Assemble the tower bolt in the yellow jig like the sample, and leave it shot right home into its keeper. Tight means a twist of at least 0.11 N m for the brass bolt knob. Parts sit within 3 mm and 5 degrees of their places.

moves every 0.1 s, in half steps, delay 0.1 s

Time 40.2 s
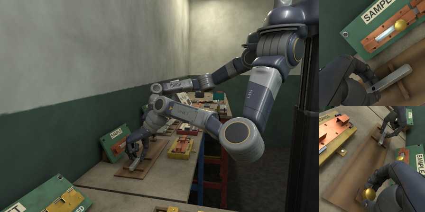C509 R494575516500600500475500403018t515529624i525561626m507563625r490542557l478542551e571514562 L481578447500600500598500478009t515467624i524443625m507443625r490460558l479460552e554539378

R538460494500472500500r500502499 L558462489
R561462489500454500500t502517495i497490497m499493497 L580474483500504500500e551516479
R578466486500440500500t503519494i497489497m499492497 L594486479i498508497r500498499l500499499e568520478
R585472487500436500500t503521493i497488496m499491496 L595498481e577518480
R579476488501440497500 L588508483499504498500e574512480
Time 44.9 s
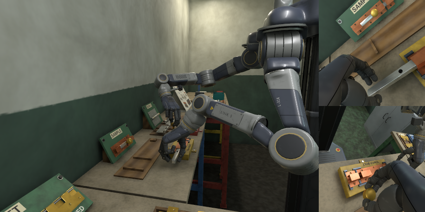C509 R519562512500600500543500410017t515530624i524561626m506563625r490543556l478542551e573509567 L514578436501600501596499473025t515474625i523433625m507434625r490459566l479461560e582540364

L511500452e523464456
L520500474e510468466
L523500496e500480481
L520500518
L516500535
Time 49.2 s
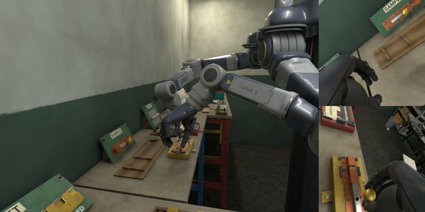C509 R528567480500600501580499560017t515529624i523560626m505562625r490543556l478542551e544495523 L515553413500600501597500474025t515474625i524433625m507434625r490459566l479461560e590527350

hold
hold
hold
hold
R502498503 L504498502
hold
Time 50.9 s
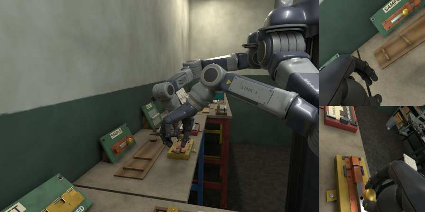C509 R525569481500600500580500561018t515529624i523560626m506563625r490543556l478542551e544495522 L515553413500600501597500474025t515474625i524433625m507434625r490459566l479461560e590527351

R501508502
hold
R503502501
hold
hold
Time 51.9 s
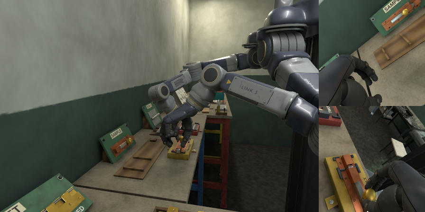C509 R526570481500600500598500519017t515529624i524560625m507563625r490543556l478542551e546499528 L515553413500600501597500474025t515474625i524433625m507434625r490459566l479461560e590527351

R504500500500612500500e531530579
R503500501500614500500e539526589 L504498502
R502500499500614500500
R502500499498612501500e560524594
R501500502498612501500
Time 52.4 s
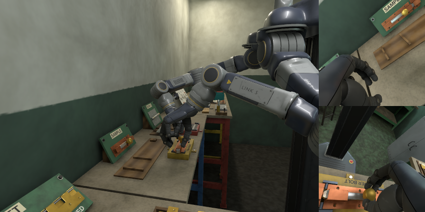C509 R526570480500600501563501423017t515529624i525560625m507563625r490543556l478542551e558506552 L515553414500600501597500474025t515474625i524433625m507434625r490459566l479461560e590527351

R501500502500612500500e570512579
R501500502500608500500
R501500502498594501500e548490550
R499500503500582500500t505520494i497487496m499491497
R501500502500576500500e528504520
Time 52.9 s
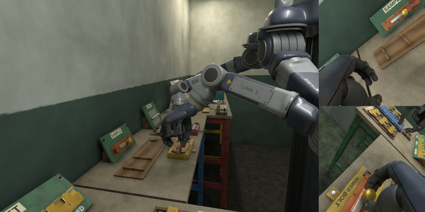C509 R526570480500600500475500403017t515530624i525560625m507563625r490543556l478542551e572506569 L515553414500600501597500474025t515474625i524433625m507434625r490459566l479461560e590527351

R501500502500576500500e544556507
R501500502500578500500e543578491
R501500502500582500500
R501500502501592502500
R499500503503604501500
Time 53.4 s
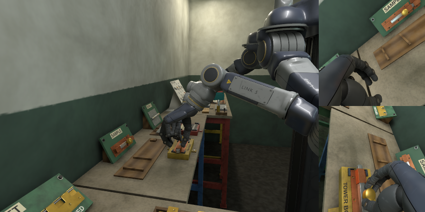C509 R526570480500600500415500447017t516529624i525560626m506563625r490543556l478542551e583524565 L515553414500600501597500474025t515474625i524433625m507434625r490459566l479461560e590527351

R498500501502610499500e490580413
R499500503502614499500
R502500503503614501500e461548391
R504502502503610501500t502517495i497490497m500494498
R504502502502572499500t501507499i499496499m500498499
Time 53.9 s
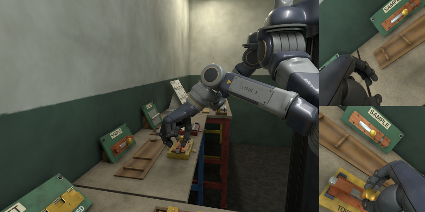C509 R525570481500600499412500547017t516529625i525560626m506562625r490543556l478542551e577540539 L515553414500600501597500474025t515474625i524433625m507434625r490459566l479461560e590527351

R505500501502528499500t500499500i500501500m500501500
Rt501498500i500502500m500502500
Rt501497500i500503500m500503500
Rt500496500i500504500m500504500
Rt499495500i500509499m500504500r500499502l500499501
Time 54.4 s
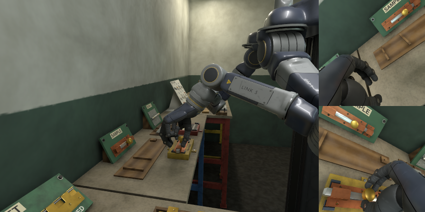C509 R525570481500600500418500558025t517525625i525564626m506566625r490543556l478542551e576541535 L515553414500600501597500474025t515474625i524433625m507434625r490459566l479461560e590527351

R503500501t499498500i499507499m500503500r500498506l501498505
Rt499500500i499504500r500498504l500498504
Ri499500500r500498507l501498506
R501500502500494500500
R501498502500456500500r500499505l501499504e511488547
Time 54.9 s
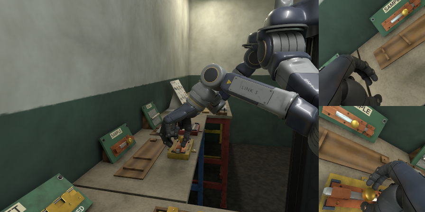C509 R525570481500600500417500556031t515524625i524570626m506569625r490540564l479539557e576541536 L515553414500600501597500474025t515474625i524433625m507434625r490459566l479461560e590527351

R500498500500410500500r500500502
R501498502500388500500l500500501e538460608
R504498500500384500500
R504498500498386501500e518426596
R504500500497392499500 L502500499
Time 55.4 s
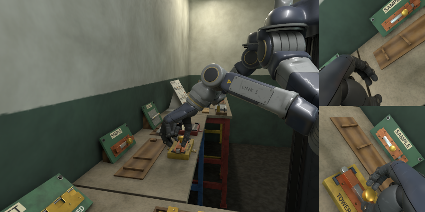C509 R525570480500600501407501463031t515524625i524570626m506569625r490540566l479539559e582529561 L515553414500600501597500474025t515474625i524433625m507434625r490459566l479461560e590527351

R503498501499402498500
R500496500498414501500
R500496500498422501500
R500498500497424499500
R500496500497422499500
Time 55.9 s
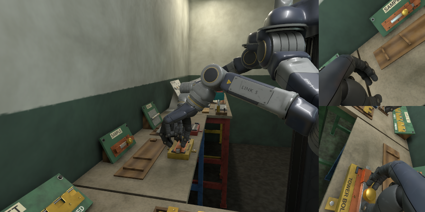C509 R526571481501600501463501407031t515524625i524570626m506569625r490540566l479539559e575510569 L515553414500600501597500474025t515474625i524433625m507434625r490459566l479461560e590527351

R502496499498422501500
R503498498498410501500
R503500498500394500500
R502500499500386500500e424484422
R503498501500384500500
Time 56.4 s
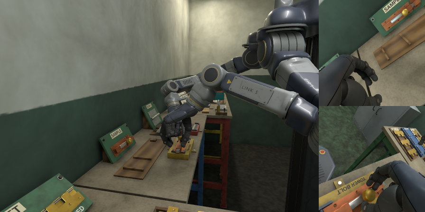C509 R526570480500600501551500414031t515524625i524570626m506569625r490540566l479539559e561509555 L515553414500600500597500474025t515474625i524433625m507434625r490459566l479461560e590527351

R503498501500384500500e429468403
R504500502500384500500
R504498502500382500500e454472402
R504500502500382500500t500503500i500498500m500498500
R502500503501384502500t500507500i500495500m500495500e473468423
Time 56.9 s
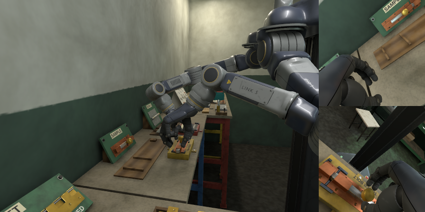C509 R526570480500600499600500507030t515524625i523569626m506569625r490540566l479539559e547502530 L515553413500600501597500474025t515474625i524433625m507434625r490459566l479461560e590527351

R500500504501386502500i500495500m500495500
R502498503500420500500t499501500i500494500m500495500
R502498503500466500500i500494500m500495500
R502500503t499503499i500499500m500499500
Rt501513497i500497499m500497499r500500499l500501499
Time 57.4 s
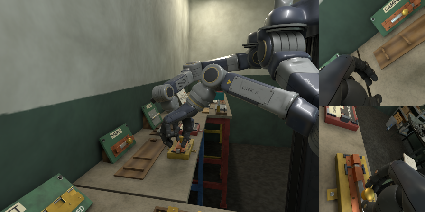C509 R526570481500600500579500561021t515526625i524563626m506562626r490540566l479539559e544498522 L515553414500600501597500474025t515474625i524433625m507434625r490459566l479461560e590527351

Rt502520494i499494497m500495497r500500497l501501498
Rt502520494i499493497m500493496l501501497
Rt502515496i499493498m500494497r500500497
Rr500500497l500500498
R504498502500510500500r500500497l500500498
R504498502500524500500r500500497l500500498e500502504
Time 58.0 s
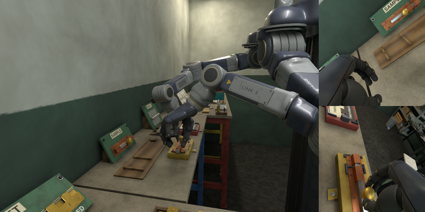C509 R526570481500600500580500560019t515530624i524564625m507563625r490540561l479540556e544498522 L515553413500600501597500474025t515474625i524433625m507434625r490459566l479461560e590527351

R504500502500556500500
R504500502500592500500r500501497l500501498e512520544
R506500506500610500500t502516496l500501498
R506500510500612500500t503518494i498492497m499492497l500501498e533526587
R507500512500612500500t503520494i498491497r499501499l500501498e544524597
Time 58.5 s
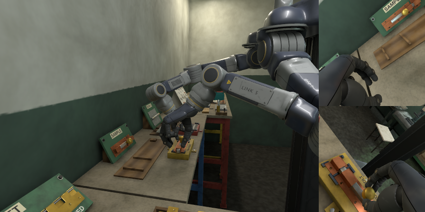C509 R526570481500600500600500491018t515530625i524563625m507563625r490541557l478541552e549503536 L515553413500600501597500474025t515474625i524433625m507434625r490459566l479461560e590527351

R508500514500614500500t504521493m499491496e559530604
R508498514498614501500r500501499e573534603
R508500514498614501500t505521493r500501499e581528598
R506500515500614500500e584518587
R506500515500612500500e586514575
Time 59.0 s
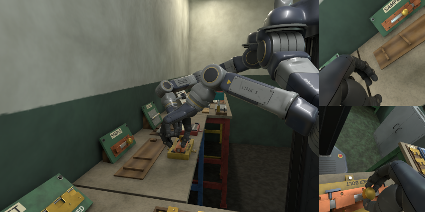C509 R527570485500600501539500408018t514531624i524563625m506563625r490542556l478542551e568510563 L515553414500600501597500474025t515474625i524433625m507434625r490459566l479461560e590527351

R505500513499604503500e575504560
R506498510499594503500e561500545
R506500510500586500500t504519494i498489497r500501500e563536521
R505500509500584500500e567570500
R505500509501584502500e558574484
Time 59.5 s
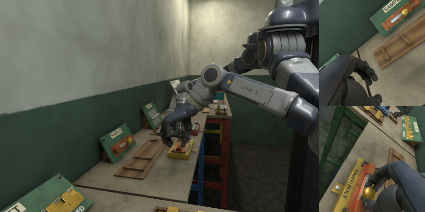C509 R527571488501600500451501413018t516531624i524564625m506563625r490543556l478542551e587518572 L515553414500600501597500474025t515474625i524433625m507434625r490459566l479461560e590527351

R504500507501588502500
R501500506501596502500
R499500503503604501500
R498498501503610501500e488580405
R500498500501612502500
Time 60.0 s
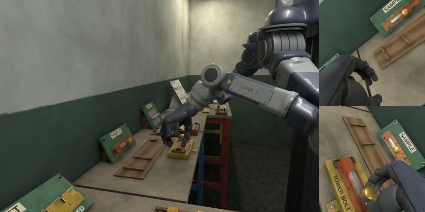C509 R527570489501600500401501484018t517531624i524564626m506562624r490543556l478542551e593540555 L515553414500600501597500474025t515474625i524433625m507434625r490459566l479461560e590527351

R501500502501614502500e454544395
R501500502503596501500t501512497i499493498m500496499
R501500502503552501500t500502500i500499500m500499500
Rt500499500i500502500m500502500
Rt501498500i500503500m500503500
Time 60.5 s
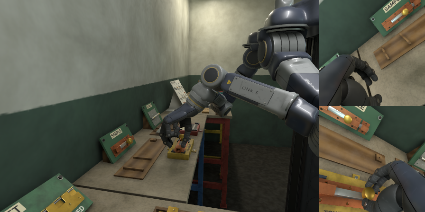C509 R527570489500600500418500557020t516529625i524564626m506562625r490543556l478542551e586546538 L515553413500600501597500474025t515474625i524433625m507434625r490459566l479461560e590527351

Rt501498500i500504500m500504500
Rt500497499i500505500m500505500r500499501l500499501
R502498499500500500500t499497499i500503500r500500503
Rt498498499m500503500r500499504l501498505
Rr500499503l501499504
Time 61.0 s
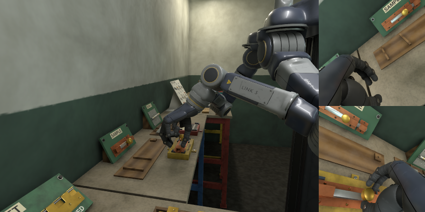C509 R527570489500600500418500557030t516524624i524570626m506568625r490543558l478541552e585546538 L515553414500600501597500474025t515474625i524433625m507434625r490459566l479461560e590527351

Rt499500501r500497504
R503500501500482500500r500498504l501499503
R501500502500436500500e533490555
R500498500500400500500t500501500r500500502l500499503e545472592
R503498501500386500500m501500501r500500502
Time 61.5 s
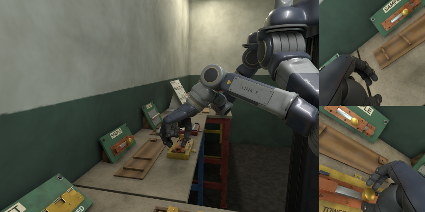C509 R527571489500600501404500529031t515524625i524570626m506569625r490540564l479539558e591543549 L515553413500600501597500474025t515474625i524433625m507434625r490459566l479461560e590527351

R504500500500384500500r500500502e524432604
R504500500497390499500l500501501
R504498500497398499500
R503498498497406499500
R502498499497412499500
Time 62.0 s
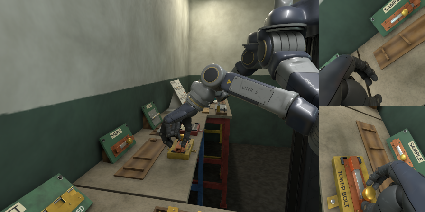C509 R528571489501600501425501434030t515524625i524570626m507569626r490540566l478539559e590522571 L515553414500600501597500474025t515474625i524433625m507434625r490459566l479461560e590527351

R500496500498414501500
R500496500498412501500
R502496499497410499500
R502498499497402499500
R503498498498390501500
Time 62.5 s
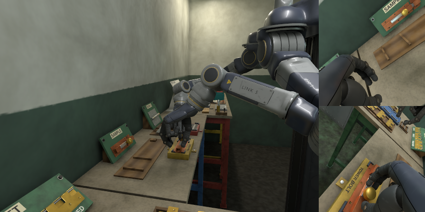C509 R528571489500600501499501400030t515524625i524570626m507569626r490540566l478539560e576514567 L515553414500600501597500474025t515474625i524433625m507434625r490459566l479461560e590527351

R503498498498384501500e411476432
R503498501500384500500
R503498501500384500500e420466415
R503500501500384500500
R504500502501384502500e442466414
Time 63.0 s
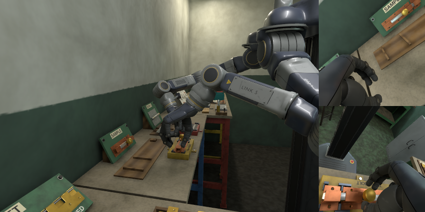C509 R528570488500600500588500453030t515524625i524570626m507569626r490540566l478539560e555507546 L515553414500600501597500474025t515474625i524433625m507434625r490459566l479461560e590527351

R504500502501384502500t500503500i500497500m500497500
R502500503500384500500t500507500i500494500m500494500e465468430
R501500502500386500500t500504500i500494500e469450439
R502498503500420500500t500500499i500494500m500494500
R504498502500466500500i500494499m500499499
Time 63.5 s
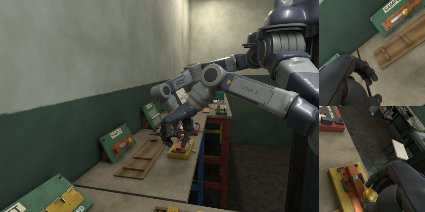C509 R528570488500600500584500555022t516527625i524564626m507564626r490540566l478539560e546496530 L515553413500600501597500474025t515474625i524433625m507434625r490459566l479461560e590527351

R502500503i500494499
Ri500496500
Rt500507499i499498500m499496500
Rt501512498i499497499m499494499r500500497l501500497
R502498499500508500500
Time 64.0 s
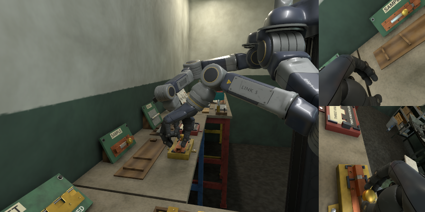C509 R528570489500600500580500560020t515526624i524560626m506562625r490540566l478539559e546496530 L515553414500600501597500474025t515474625i524433625m507434625r490459566l479461560e590527351

R503498501500522500500t501512497i499495498m500494498r500500497e500498504
R503500501500554500500t501513497i499493498m500493497r500500497l501500498
R503500501501588502500t501514496i498493497m500492497r500500497l500500498
R503500501500608500500l500500498e525524557
R503500501498612501500r500500497l500500498
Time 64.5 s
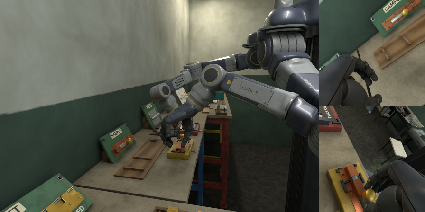C509 R528571488500600501599500515018t515527624i524560625m506561625r490540561l479540555e549500538 L515553413500600501597500474025t515474625i524433625m507434625r490459566l479461560e590527351

R503498501498612501500t502516496i499493498l500501498e543526581
R503498501500614500500i499492498r500501497l500501498
R501500502500614500500l500501498e566524589
R501500502501612502500t503517495i498491497m499490496
R501500502501612502500t503519494i498490496m499489495r499501499l500501499e581516578
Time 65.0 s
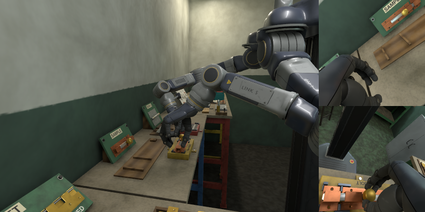C509 R528571488500600500560500420018t515528624i524560626m506562626r491540557l478541552e565507561 L515553414500600501597500474025t515474625i524433625m507434625r490459566l479461560e590527351

R499500503501612502500l500501499
R499500503498604501500r499502499e566492556
R501500502498590501500e548490539
R504500502501582502500e552526521
R503500501501580502500t501516495i498491497m500490496r500501499e554558505
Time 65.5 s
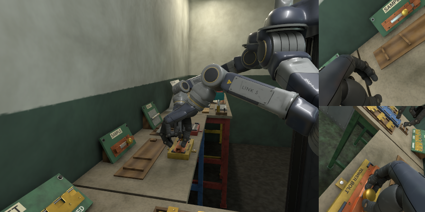C509 R527571488501600500469500405017t516529624i524560625m505561625r490542556l478542551e582509574 L515553414500600501597500474025t515474625i524433625m507434625r490459566l479461560e590527351

R501500502500578500500t501513497i498492498m500491497
R501500502500580500500i499493498m500492497
R502500503503588501500t501513497
R500500504503600501500t502516496i498491497m500490496
R500500504500608500500t502518494i498490496m500489495
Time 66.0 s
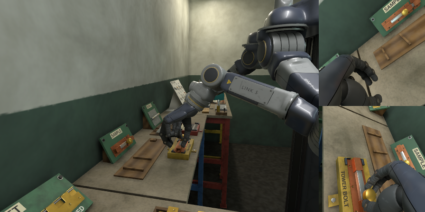C509 R527571488501600500411501455018t515528624i524560626m506562626r490543556l478542551e591529566 L515553414500600501597500474025t515474625i524433625m507434625r490459566l479461560e590527351

R500500504500612500500t502519494
R500498504503614501500e464562391
R503498505503610501500t501516495i498492497m500491496
R505500504503574501500t500507498i499497499m500496498
R505500504503530501500t500499500i500501500m500501500
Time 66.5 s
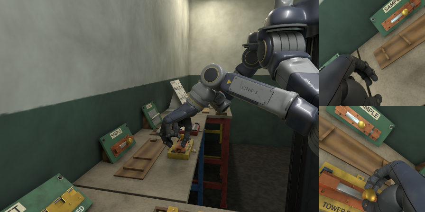C509 R527571488500600500415500552018t516528624i524560625m506561625r490543556l478542551e584544540 L515553413500600501597500474025t515474625i524433625m507434625r490459566l479461560e590527351

R505498504500506500500t500498500i500502500m500502500
Rt500497500i500503500m500503500
Rt500497500i500504500m500504500
R500500500t500496500i500508500m500506500r500499504l500499503
Rt500499500i500506500r500499503
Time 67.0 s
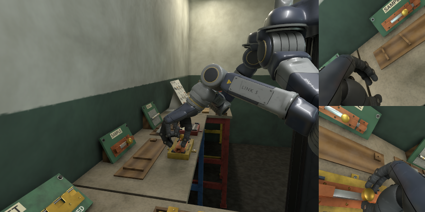C509 R528571489500600500418500557026t516524624i524565625m506566625r490543556l478542551e584544539 L515553414500600501597500474025t515474625i524433625m507434625r490459566l479461560e590527351

Rt499501500r500498507l501498506
Rr500499504l500499503
R503498501500498500500l500500503
R501498502500460500500r500500502l500500502e515490540
R500500500500414500500i499500500r500500502e535474586
